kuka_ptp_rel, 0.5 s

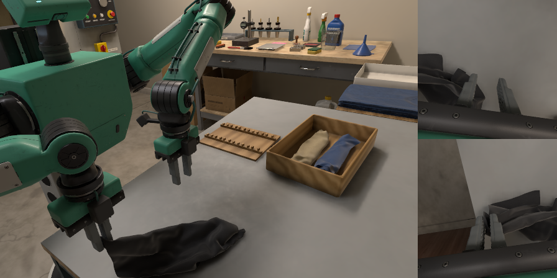R joints 104 63 -96 125 -81 92 -112, 459 -283 114, 0 0 -100, 11 99 0, 10. L joints 122 9 -116 105 118 -65 76, 478 -42 110, 0 -1 -100, 11 99 -1, 33. Torso joints 500. Base. Camera 830 -489 514, -45 76 -48, 87 48 -6

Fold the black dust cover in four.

R: PTP_REL {A1 -1.88, A2 1.91, A3 -0.41, A4 -5.53, A5 -2.29, A6 -0.22, A7 -7.45}
R: GRIP(5.8)
L: PTP_REL {A1 -2.16, A2 -6.79, A3 1.96, A4 -5.65, A5 0.30, A6 -0.64, A7 2.18}
